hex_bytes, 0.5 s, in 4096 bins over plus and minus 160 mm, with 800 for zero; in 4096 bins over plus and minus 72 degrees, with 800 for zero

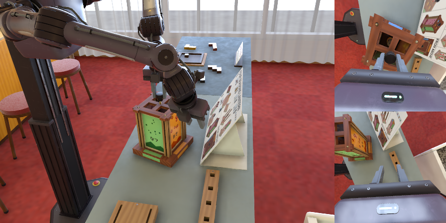R 58 560 805, 24 89 39, 85 0 -52, 36. L -67 617 1098, 0 100 0, 97 0 -26, 32. Base. Camera 1694, -3 54 84, 100 6 0

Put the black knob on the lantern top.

800800800800800800AC27EC809853800800800FF8800800800
